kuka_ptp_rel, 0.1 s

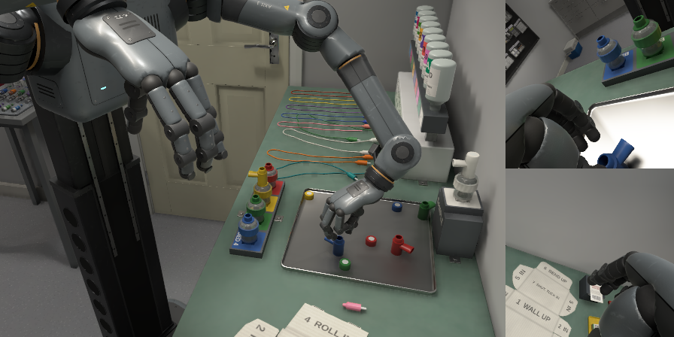R joints 60 98 -34 132 85 -77 56, 517 -254 506, 0 0 -100, 100 0 0, 96, tips 17 -13 122, 29 106 123, 6 107 125, -18 107 121. L joints 67 45 -111 53 -26 70 46, 518 186 74, -5 -6 -100, 57 82 -8, 25, tips 17 -26 124, 25 -68 124, 6 -67 125, -13 -41 67. Torso joints 830. Base. Camera 851 -529 729, -53 66 -53, 79 61 -4

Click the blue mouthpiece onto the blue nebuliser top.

R: PTP_REL {A1 -0.03, A2 -0.11, A3 -0.07, A4 -0.16, A5 -0.07, A6 0.02, A7 -0.11}
L: PTP_REL {A1 -0.01, A2 -0.23, A3 -0.02, A4 -0.33, A5 0.06, A6 0.14, A7 0.01}
L: GRIP(25.7)
